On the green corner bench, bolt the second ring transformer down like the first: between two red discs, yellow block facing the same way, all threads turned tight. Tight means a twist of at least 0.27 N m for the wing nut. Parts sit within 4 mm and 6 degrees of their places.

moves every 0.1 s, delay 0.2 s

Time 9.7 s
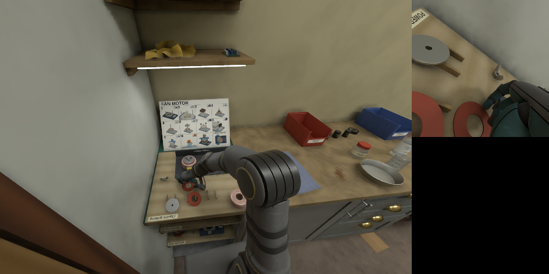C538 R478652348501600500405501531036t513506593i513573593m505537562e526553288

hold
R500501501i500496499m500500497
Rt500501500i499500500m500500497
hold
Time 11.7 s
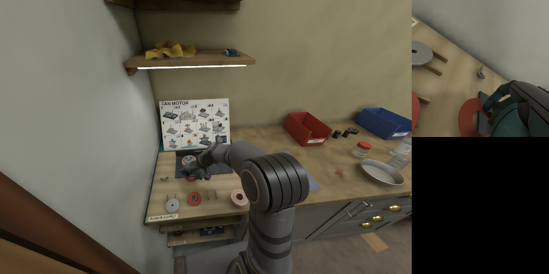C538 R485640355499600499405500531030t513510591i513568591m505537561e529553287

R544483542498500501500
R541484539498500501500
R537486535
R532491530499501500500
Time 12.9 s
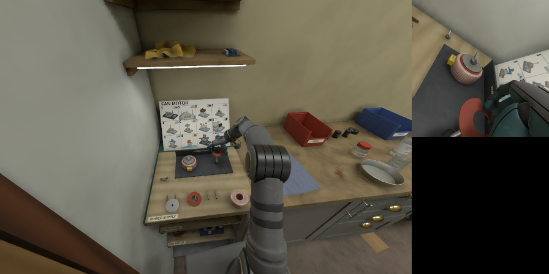C539 R514633383498600494405500531030t513510591i513568591m505537561e535564305

R500514500
R500522500
R500527500
R500527500
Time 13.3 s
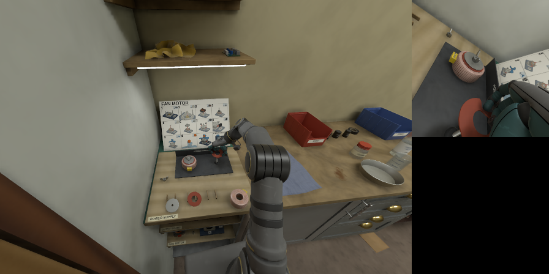C539 R514636383498600494405500531030t513510591i513568591m505537561e535564306

R500526500
R500521500
R500517499
R501510500
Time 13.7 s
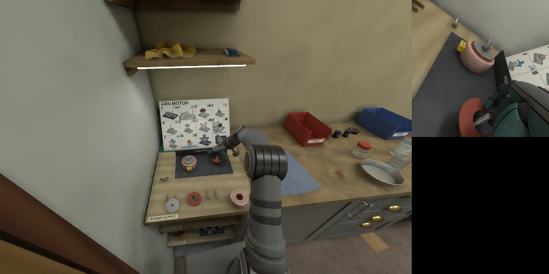C539 R514646382498600494405500532030t513510591i513568591m505537561e536567309

hold
hold
hold
R500499500
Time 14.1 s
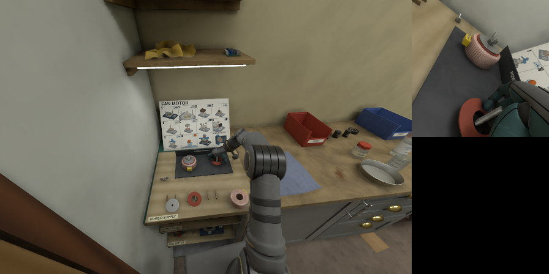C539 R514649382498600494405500532030t513510591i513568591m505537561e536568310

hold
R500498500t500499501i500501500
R500497500t500498502i500502500
R500496500t502497503i500503502
R500495500t500498503i500503503
R500489500t500495506i500507508
R500481500t499492510i500507510
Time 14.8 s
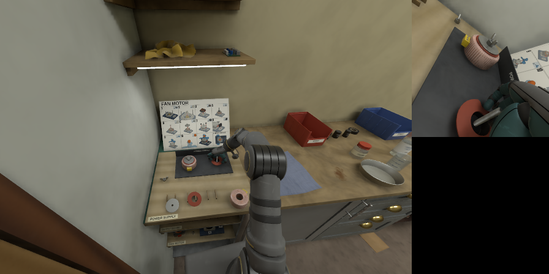C539 R514648382498600494405500532034t514507593i513571592m505537561e536568309

R501472500t499495507i500504507m500500501
R501467500t499497503i500503504
R501465500i500501501
R500467500t500499499
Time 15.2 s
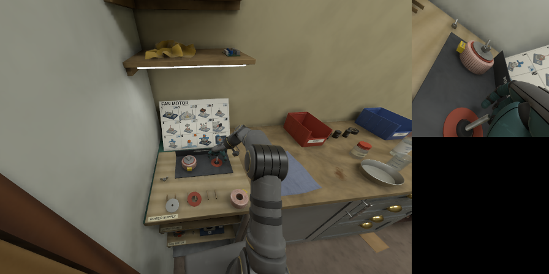C539 R514641382498600494405500532045t513500603i513578602m505537562e536565307

R500478500
hold
hold
hold
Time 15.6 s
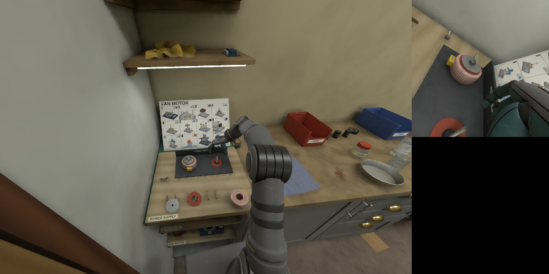C539 R514631382498600494405500532046t513500602i513579603m505537562e536563305

hold
Rt500499501i501501501m500500504
Rt500496502i502505502m499504519
Rt500492502i504507502m498522536
Rt500492501i504505501m499544538
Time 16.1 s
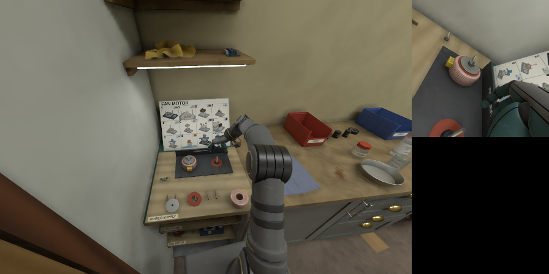C539 R514631382498600494405500532047t513499602i513580603m505536564e536563305

Ri503505499m499545525
Rt500497500
Ri501503500m500518501
hold
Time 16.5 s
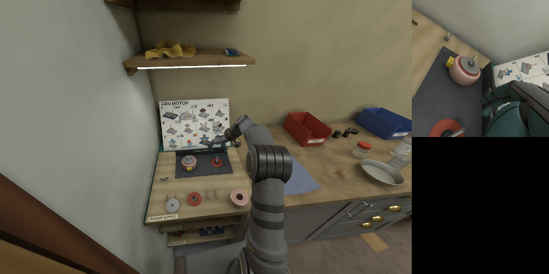C539 R514631382498600494405500532081t513490603i517588604m503581605e536563305

hold
R504499491500499500500
R508499481500498500500
R513499468501497500500
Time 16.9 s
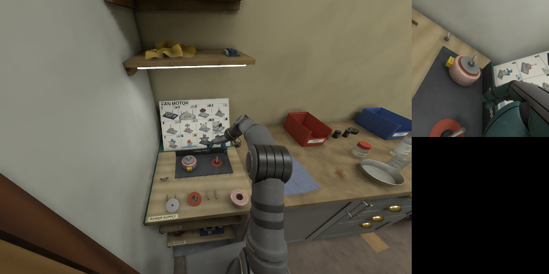C539 R514631382498600494405500531081t513490603i518590604m503589606e536563305

R516500459501496500500
R519500451501495499500
R521500445501495499500
R523500442501494499500
